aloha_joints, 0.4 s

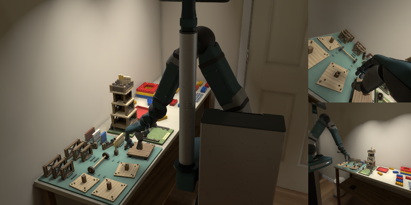R joints -75 23 133 -15 -3, 165 453 125, 4 3 -100, 22 98 3, 20, tips 15 29 125, 21 64 125, 4 64 125. Torso joints 676. Base. Camera -966 5 931, 86 26 -44, 28 -96 -3
[-1.313, 0.398, 2.322, -0.257, -0.049, 0.20, 0.015, 0.029, 0.125, 0.021, 0.064, 0.125, 0.004, 0.064, 0.125, 0.676, 0.000, 0.000, 0.000]

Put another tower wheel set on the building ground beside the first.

[-1.333, 0.439, 2.256, -0.231, -0.035, 0.20, 0.015, 0.029, 0.125, 0.021, 0.064, 0.125, 0.004, 0.064, 0.125, 0.676, 0.000, 0.000, 0.001]
